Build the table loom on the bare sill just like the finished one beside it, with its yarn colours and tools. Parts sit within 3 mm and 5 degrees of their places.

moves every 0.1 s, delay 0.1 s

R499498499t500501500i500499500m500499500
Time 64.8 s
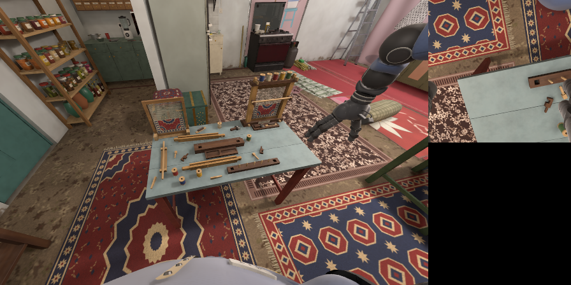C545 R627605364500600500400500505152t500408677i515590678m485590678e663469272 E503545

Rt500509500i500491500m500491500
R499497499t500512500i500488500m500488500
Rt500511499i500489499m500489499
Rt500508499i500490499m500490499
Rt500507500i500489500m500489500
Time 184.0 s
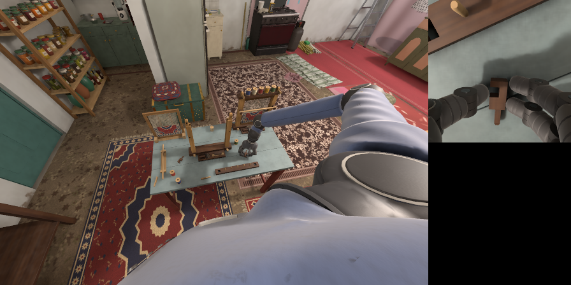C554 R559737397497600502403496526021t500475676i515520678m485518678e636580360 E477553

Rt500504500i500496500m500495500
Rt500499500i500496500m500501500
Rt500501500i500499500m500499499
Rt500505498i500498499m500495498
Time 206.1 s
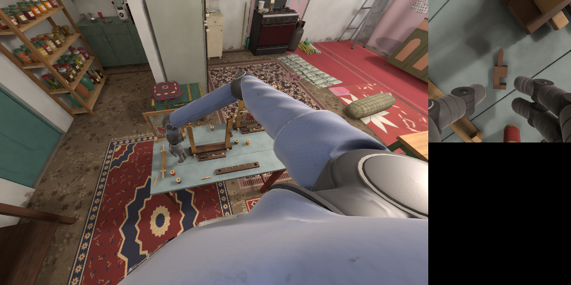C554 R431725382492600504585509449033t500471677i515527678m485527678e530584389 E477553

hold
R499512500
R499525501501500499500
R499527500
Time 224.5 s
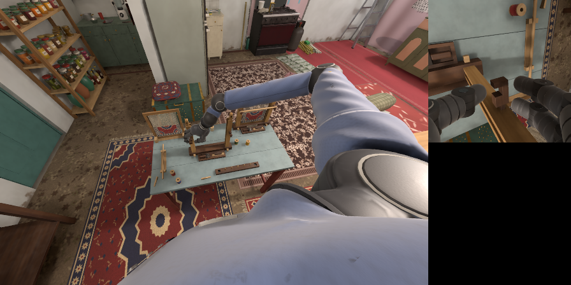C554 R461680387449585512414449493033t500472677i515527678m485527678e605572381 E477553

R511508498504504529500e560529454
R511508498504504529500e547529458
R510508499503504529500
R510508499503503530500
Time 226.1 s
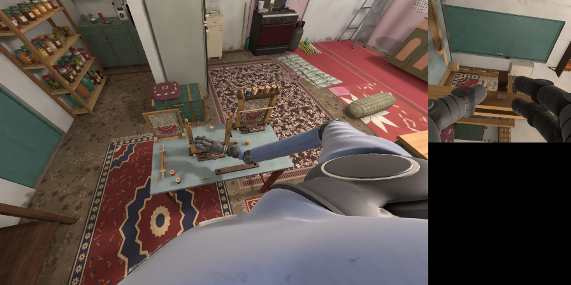C553 R467688387403497524502400494033t500472677i515527678m485527678e628614349 E477553

hold
R496498499500501500500
R491496500500502500500
R486495501500502500500
R484496502500502501500
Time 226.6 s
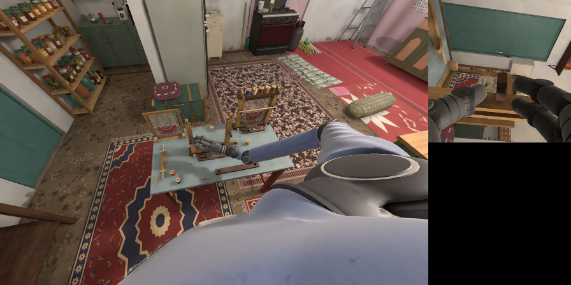C553 R463687388403497526502400494033t500472677i515527678m485527678e626615349 E477553

R484497503
R487498502500501500500
R491497501
R496498500
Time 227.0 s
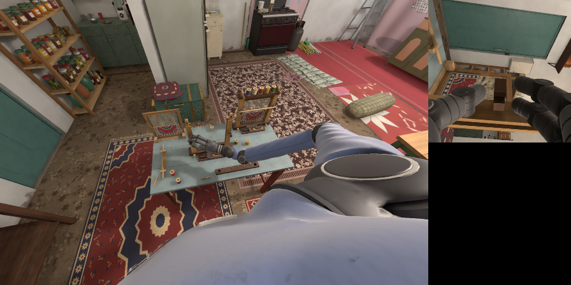C553 R458686389404496527502400494033t500472677i515527678m485527678e623618350 E477553

hold
hold
Rt500503500i500497500m500496500
Rt500505500i500496500m500495500
Rt500505500i500496500m500495500
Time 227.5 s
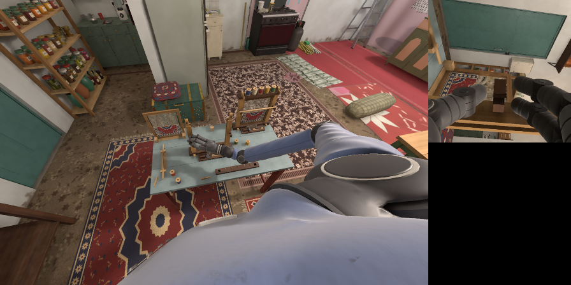C553 R458686390404496528502400494028t500474677i515525678m485524678e623618350 E477553

Rt500505500i500496500m500495500
Rt500505500i500496500m500495500
Rt500505500i500496500m500495500
Rt500505500i500496500m500494500
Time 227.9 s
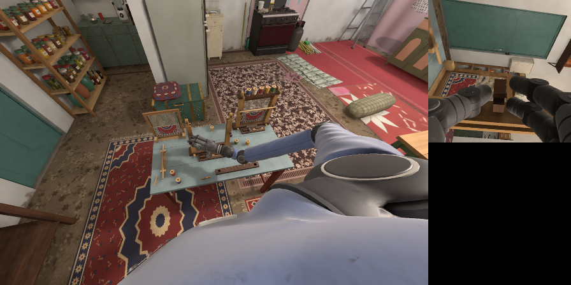C553 R458686390404496528502400494018t500480677i515521678m485519678e623618350 E477553

Rt500505500i500496500m500494500
Rt500505500i500496500m500494500
Rt500499500i500495500m500500499
Rt500503498i500498499m500496498
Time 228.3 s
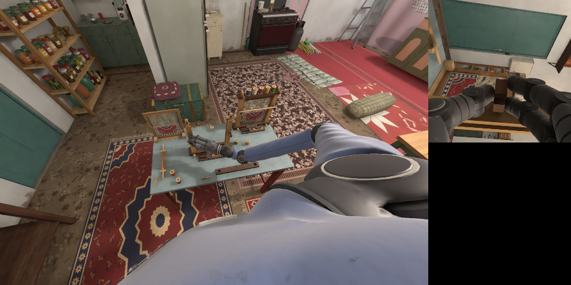C553 R458686390404496528502400494011t500483677i515518678m485516679e623618350 E477553

Rt500507497i500496498m500493497
Rt500512495i500495497m500490496
Rt500511496m500491497
Ri500494498
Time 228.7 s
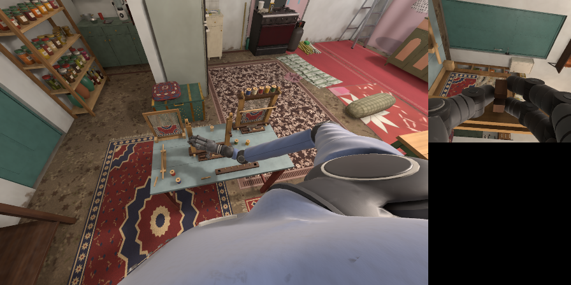C553 R458686390404496528502400494010t500484676i515517678m485515678e623618350 E477553

hold
hold
R500499494
R501499489
R502499486e502499499
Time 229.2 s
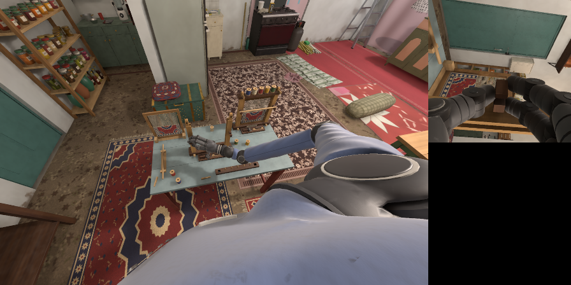C553 R458686389404496528502400494009t500484676i515517678m485515678e623618350 E477553

R502500486
R501499488500500498500
R500498490501500495500
R499497495502500488500
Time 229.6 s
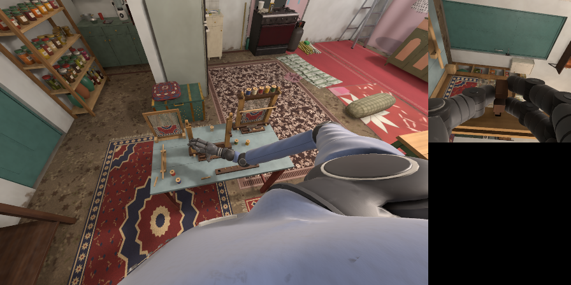C553 R459686383404499528500400494009t500484676i515517678m485515678e625616350 E477553

R499495498503500480500
R499493500504500474500
R498493498504500471500e507460519
R498492499504500470500e500461522
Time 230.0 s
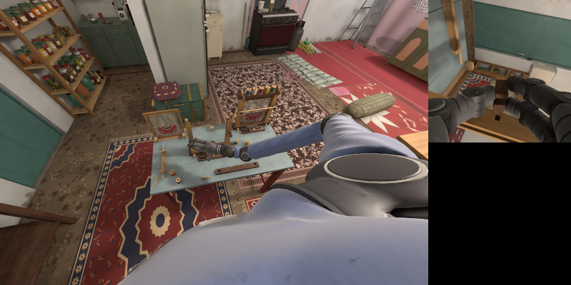C553 R459686383407522529474404490009t500484676i515517678m485515678e629606353 E477553

R497493499504500470500
R496493499503500469500
R496493498503500470500
R496493499503500473500e462477534
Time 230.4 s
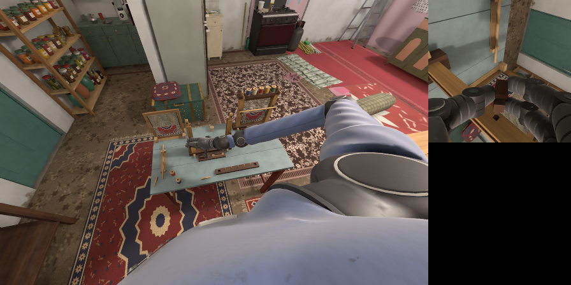C553 R458685382425558532435425484009t500484676i515517678m485515678e625593364 E477553

R495495499503500476500e454479535
R495496498503500477500e446481535
R495496498502501478500e438484534
R494497498502501479500e430484533
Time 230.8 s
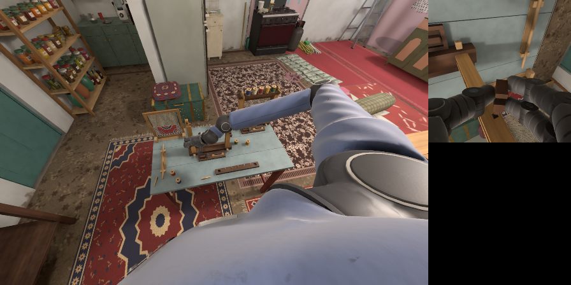C554 R458684382453580537412458479009t500484676i515517678m485515678e600583380 E477553

R494497498502501479500e421484530
R494497498502502478500e415483528
R495498497502502479500e416483521
R495498497502502484500e432483514
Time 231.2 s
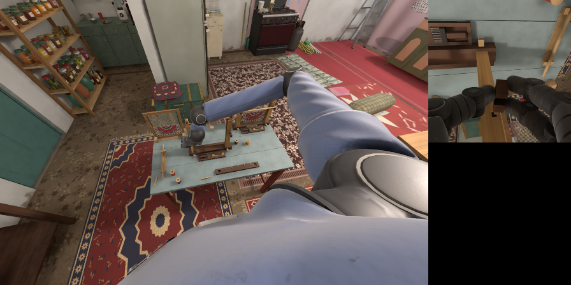C554 R458683382474588541404482478009t500484676i515517678m485515678e577578389 E477553

R497499497501502489500e451484508
hold
R499499498500501497500
hold
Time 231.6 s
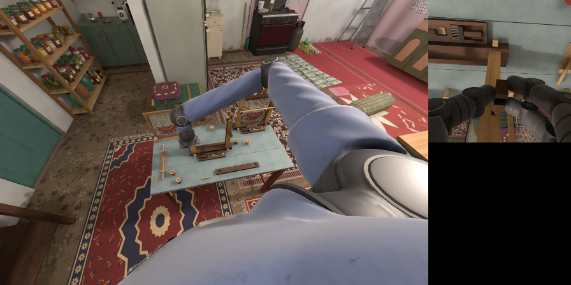C554 R458683382489589543402498479009t500484676i515517678m485515678e557572393 E477553

hold
hold
hold
R500500498
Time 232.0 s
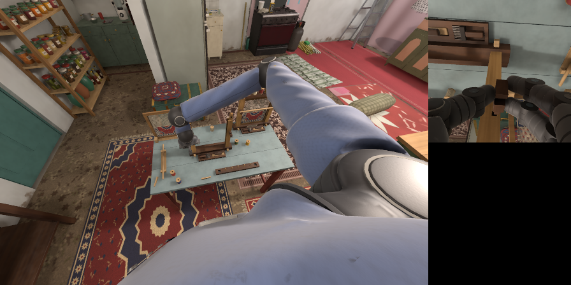C554 R458683382491590543402500479009t500484676i515517678m485515678e555572393 E477553

R501501499501499500500e503497500
R502502500502497500500e502493500
R502502500502497500500e503491501
R503502500502497499500e501492501
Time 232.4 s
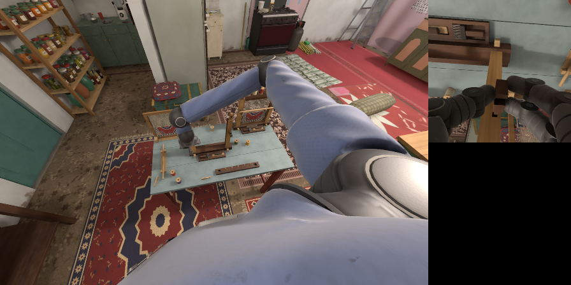C554 R459684383490589545403500477009t500484676i515517678m485515678e554569394 E477553

R501500502e501490502
R499500503e501490502
R498498504e500488502
R498498504e500488502
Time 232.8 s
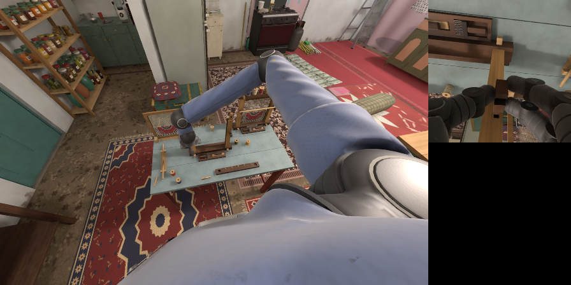C554 R459685384489588546403501475009t500484676i515517678m485515678e553565394 E477553

R498498504e503494501
R498498504e506498501
R499498504e506499500
R499499504
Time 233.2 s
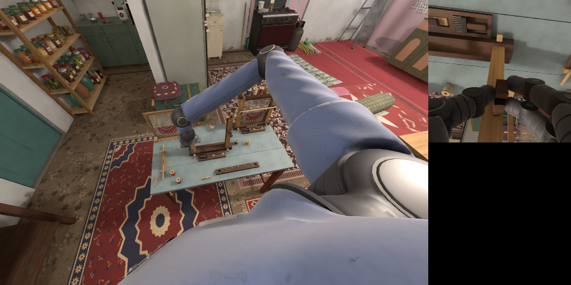C554 R459685386489588546403501475009t500484676i515517678m485515678e552562395 E477553

R498499504t500508497i500493497
R498499504
R498499504
R499499504
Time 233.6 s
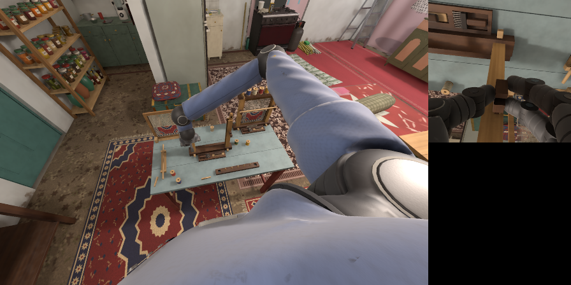C554 R458685389489588546403501475009t500484676i515517678m485515678e553562395 E477553

R499499504
R498499504
R498499504
R499499503
